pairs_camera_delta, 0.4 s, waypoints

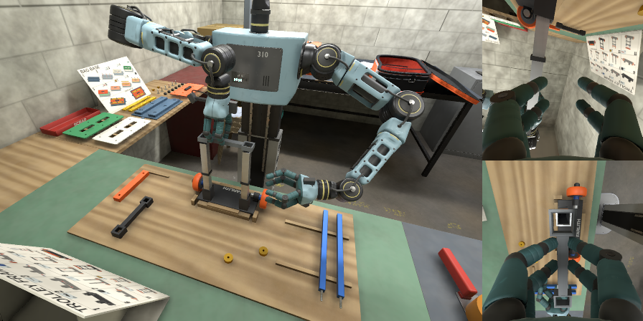R -69 -68 694, -7 80 60, 30 -55 78, 10, tips 19 -13 130, 19 13 131, -19 13 131, -19 -13 131. L 87 82 689, -99 -2 10, -8 74 -67, 39, tips 18 28 131, 19 -28 131, -19 -28 131, -19 28 131. Base. Camera 652, 3 -81 -58

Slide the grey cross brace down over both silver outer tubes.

R: position x=-2 y=+7 z=+7 rotation rx=-0.2 ry=+0.4 rz=+0.3 grip=-10 thumb thumb_x=+0 thumb_y=+13 thumb_z=-6 index index_x=+0 index_y=-22 index_z=-12 middle middle_x=+0 middle_y=-24 middle_z=-12 ring ring_x=+0 ring_y=+24 ring_z=-12 | L: position x=-1 y=+0 z=+0 grip=-1 index index_x=+0 index_y=+0 index_z=+0 middle middle_x=+0 middle_y=-1 middle_z=+0 ring ring_x=+0 ring_y=+0 ring_z=+0 | base forward=+0 left=+0 turn_left=+0.0
